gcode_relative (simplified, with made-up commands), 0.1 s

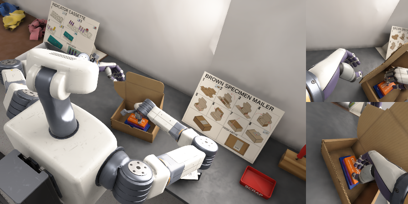R 510 76 63, 0 0 -100, 68 73 0, 19, tips 15 30 124, 21 64 125, 4 64 125, -12 65 122, -28 67 109. L 591 265 170, -1 -74 -67, -100 1 0, 21, tips 16 -29 124, 22 -65 126, 4 -65 126, -12 -65 122, -28 -67 109. Base. Camera -204 -427 1134, 59 35 -73, 57 -82 6

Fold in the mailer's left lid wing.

T1 G91 G1 X0.0 Y0.0 Z0.0 A0.0 B0.0 C0.0 S19.6
T1 M100 (index) 0.0 -0.2 0.9
T2 G91 G1 X0.3 Y0.4 Z0.0 A0.0 B0.0 C0.0 S20.2
